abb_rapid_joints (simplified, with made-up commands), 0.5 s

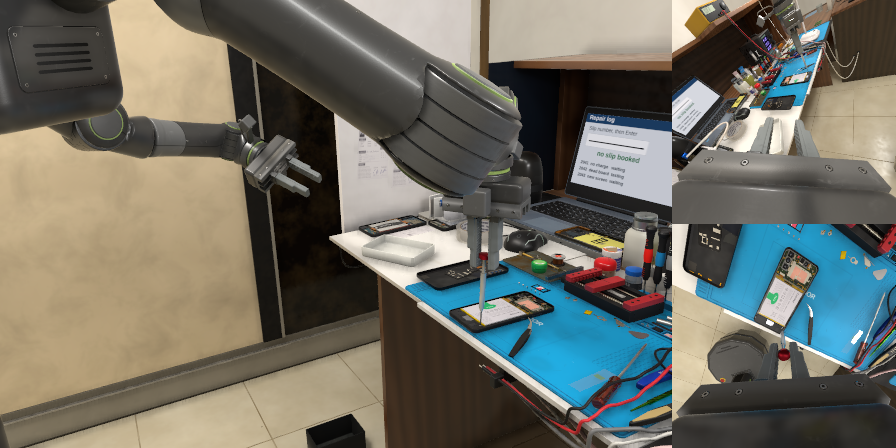R joints -6 57 96 56 -87 -163, 363 -531 118, 0 0 -100, -24 -97 0, 15. L joints 48 -13 32 66 -76 -132, 563 -173 170, -18 -91 -37, -77 37 -53, 30. Torso joints 829. Camera -392 -607 428, 88 35 -31, 35 -93 -7
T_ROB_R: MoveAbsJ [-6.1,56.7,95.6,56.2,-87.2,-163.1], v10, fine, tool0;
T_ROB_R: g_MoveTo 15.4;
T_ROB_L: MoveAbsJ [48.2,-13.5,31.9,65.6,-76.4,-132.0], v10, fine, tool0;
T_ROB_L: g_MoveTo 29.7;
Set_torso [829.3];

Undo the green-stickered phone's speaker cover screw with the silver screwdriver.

T_ROB_R: MoveAbsJ [-6.1,57.3,96.3,56.8,-87.5,-159.4], v10, fine, tool0;
T_ROB_R: g_MoveTo 0.0;
T_ROB_L: MoveAbsJ [48.0,-13.5,32.2,65.5,-76.5,-131.9], v10, fine, tool0;
